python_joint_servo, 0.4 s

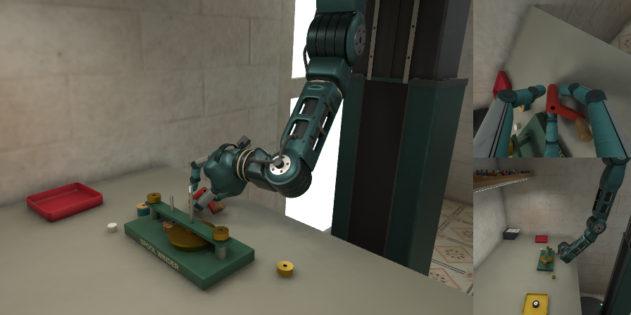R joints -20 0 43 -87 -90 -42, 322 -146 30, 22 -71 -67, -19 64 -74, 26, tips 0 -21 152, 19 11 152, -18 11 152. Torso joints 834. Base. Camera 628 484 340, -51 -80 -31, -84 54 0
arm.servo_j([-0.341, -0.002, 0.751, -1.516, -1.574, -0.739])
arm.gripper.move(0.026)
arm.move_thumb(0.000, -0.021, 0.152)
arm.move_index(0.019, 0.011, 0.152)
arm.move_middle(-0.018, 0.011, 0.152)
torso.move(0.834)
base.move(0.000, 0.000, 0.000)

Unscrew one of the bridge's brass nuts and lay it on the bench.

arm.servo_j([-0.364, -0.019, 0.797, -1.500, -1.592, -0.768])
arm.gripper.move(0.032)
arm.move_thumb(0.000, -0.024, 0.153)
arm.move_index(0.021, 0.012, 0.153)
arm.move_middle(-0.021, 0.012, 0.152)
